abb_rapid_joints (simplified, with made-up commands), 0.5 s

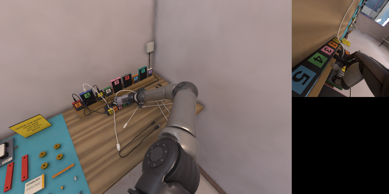R joints 46 88 95 82 -136 35 -34, 503 -460 915, 88 -30 -37, 36 93 9, 5, tips 15 26 91, 15 49 92, 5 38 52, -9 36 46. Torso joints 819. Base. Head -63 46. Camera 86 -75 1492, 31 -61 -72, -89 -45 0
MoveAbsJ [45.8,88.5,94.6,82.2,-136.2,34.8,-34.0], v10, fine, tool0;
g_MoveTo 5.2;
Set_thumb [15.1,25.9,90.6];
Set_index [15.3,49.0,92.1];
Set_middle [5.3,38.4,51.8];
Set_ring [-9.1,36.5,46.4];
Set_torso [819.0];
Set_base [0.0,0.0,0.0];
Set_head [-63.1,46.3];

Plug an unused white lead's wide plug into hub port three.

MoveAbsJ [44.8,87.8,93.9,83.7,-127.6,32.8,-44.4], v20, fine, tool0;
g_MoveTo 0.0;
Set_thumb [15.1,33.9,87.6];
Set_index [16.3,41.0,88.2];
Set_middle [5.3,38.5,52.0];
Set_ring [-9.1,36.5,46.3];
